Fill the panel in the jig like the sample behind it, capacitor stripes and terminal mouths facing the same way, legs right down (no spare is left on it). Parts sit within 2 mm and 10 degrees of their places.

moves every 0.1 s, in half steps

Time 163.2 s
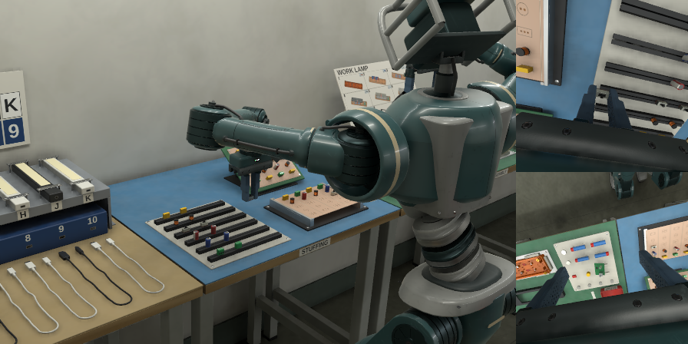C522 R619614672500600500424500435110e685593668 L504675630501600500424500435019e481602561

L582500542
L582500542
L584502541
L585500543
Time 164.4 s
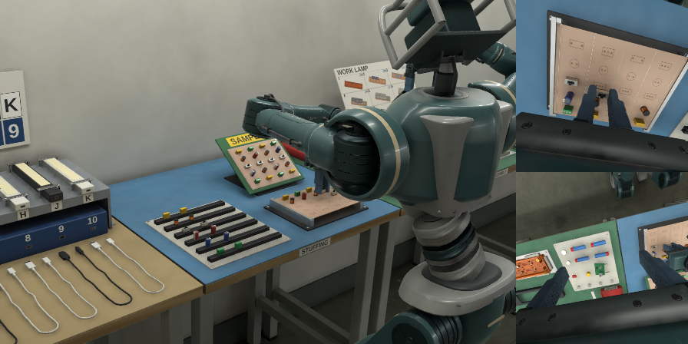C522 R619614672500600500424500435110e685593667 L553679654501600499424500435019e509608596

L503514503
hold
L500502500
hold
hold
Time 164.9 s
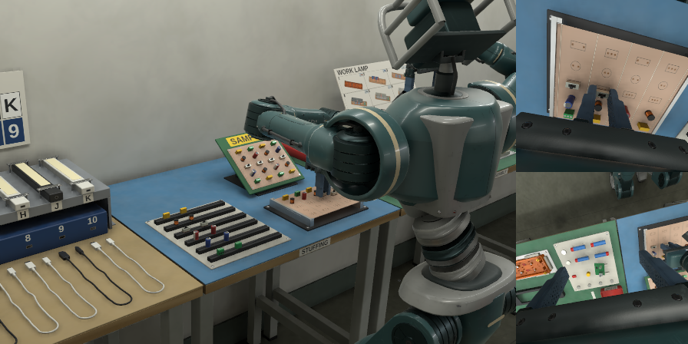C522 R619614672500600500424500435110e685593667 L553681655501600500424500435019e510609596

L499508498500500500494
L499512498
L500510500
L501508502
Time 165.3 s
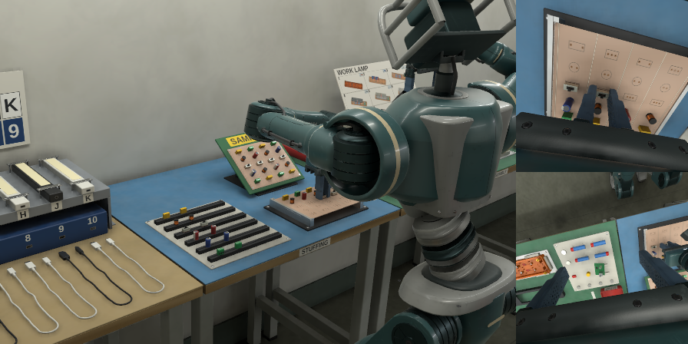C522 R619614672500600500424500435110e685593667 L553683654501600500424500435018e510610596

hold
hold
hold
L500502500500500500510
hold
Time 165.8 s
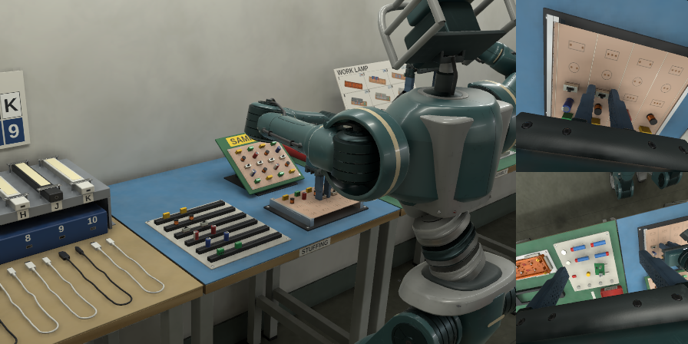C522 R619614672500600500424500435110e685593667 L553683654501600500424500435026e510610596

hold
hold
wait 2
L500488500
L497476499
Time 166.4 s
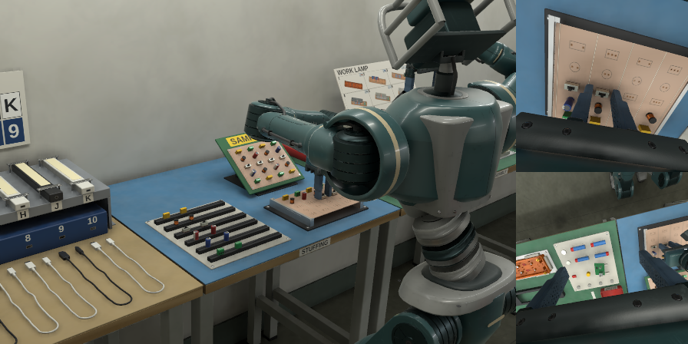C522 R619614672500600500424500435110e685593667 L553681654501600500424501435028e510610596

L495472498
L487474492
L466480482
L445488470
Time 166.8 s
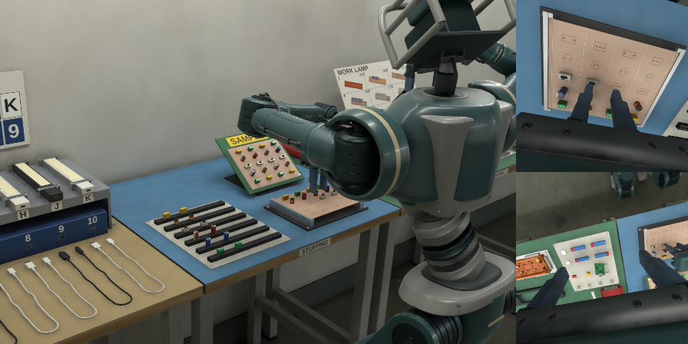C522 R619614672500600500424500435110e685593667 L548676651501600500424501435028e506606593

L429496461e445482451
L420498458e443482444
L417498457e446494442
L417498457
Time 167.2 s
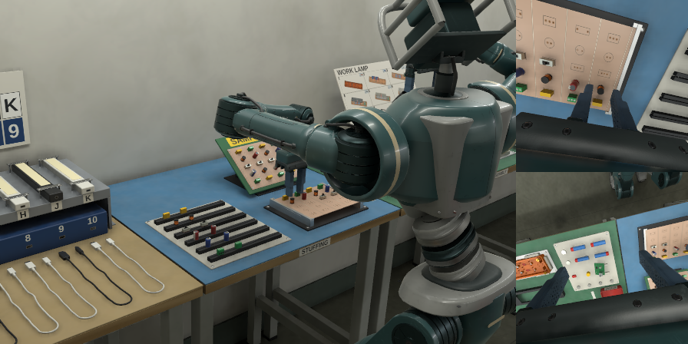C522 R619614672500600500424500435110e685593668 L530676642501600500424501435028e493603581

L417500455
L417500455
L419502456
L419500456
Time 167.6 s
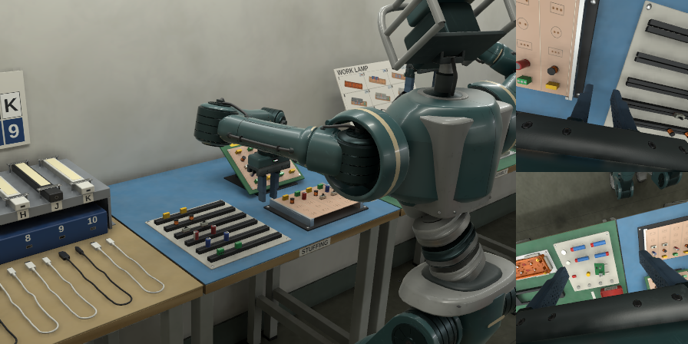C522 R619614672500600500424500435110e685593668 L512676632501600500424501435028e484603567

L417500457
L417500455
L417500455e480492437
L419500456
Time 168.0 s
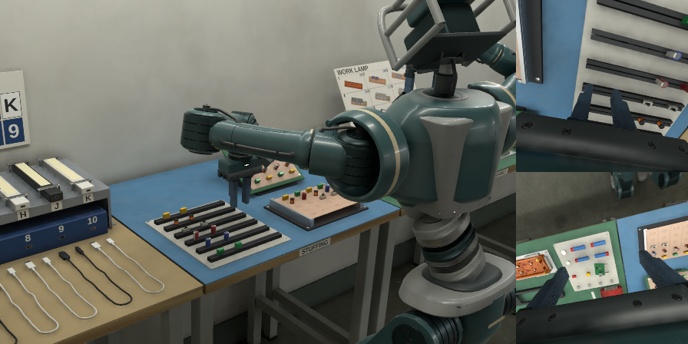C522 R619614672500600500424500435110e685593668 L493676622501600500424501435028e478603552

L419504456
L420508458
L430514463
L445516470
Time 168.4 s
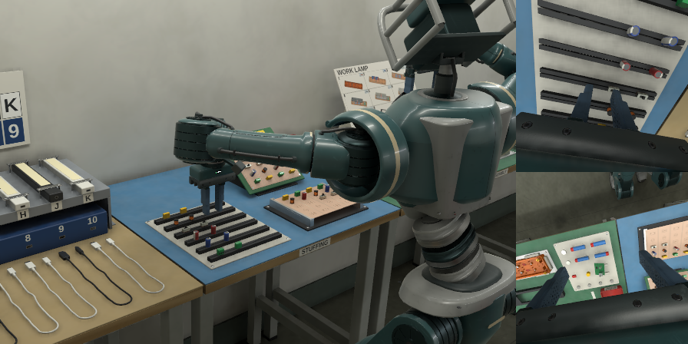C522 R619614672500600500424500435110e685593668 L477678613501600500424501435028e476604541

L464518481
L482516489
hold
L498502501
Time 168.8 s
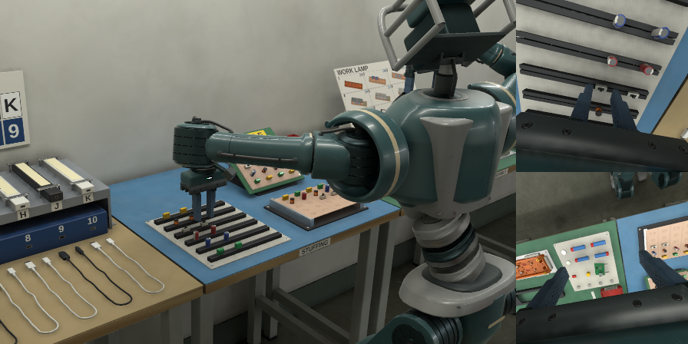C522 R619614672500600500424500435110e685593668 L473681611501600500424501435028e476605539

hold
hold
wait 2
L502510499
L500520500
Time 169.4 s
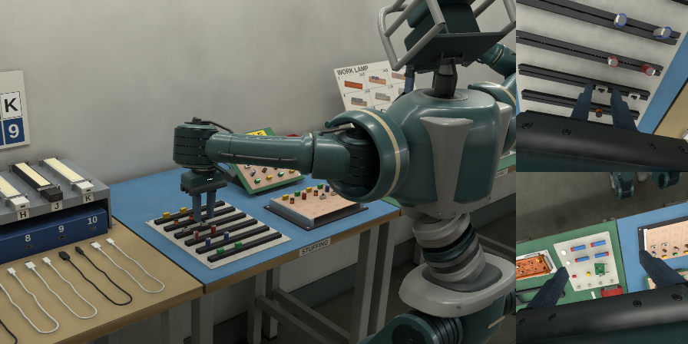C522 R619614672500600500424500435110e685593668 L473682611501600500424501435028e476606539

L500522500
L500518500500500500497
L500512500
L500506500500500500497
